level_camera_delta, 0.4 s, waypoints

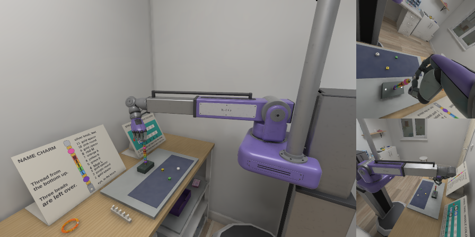R -195 406 847, 0 100 0, 44 0 -90, 0, tips 18 34 104, 19 60 104, 7 33 76, -8 30 69, -17 31 61. Camera 1398, 0 30 95, 100 0 0

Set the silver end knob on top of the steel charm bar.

R502508502500500500501t500501499i500497499m500500500r500500499l501500500
